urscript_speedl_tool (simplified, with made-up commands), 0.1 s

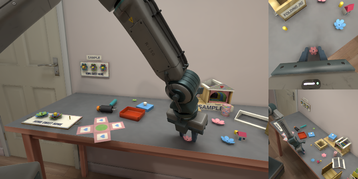R 197 275 407, 32 88 35, 74 0 -67, 33. Base. Camera 294, 1 26 96, 100 -2 0

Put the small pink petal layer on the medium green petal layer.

speedl(in_tool([0.000, 0.000, 0.000, 0.00, 0.00, 0.00]), a=5)
rq_move(182)
set_base([0.000, 0.000, 0.00])
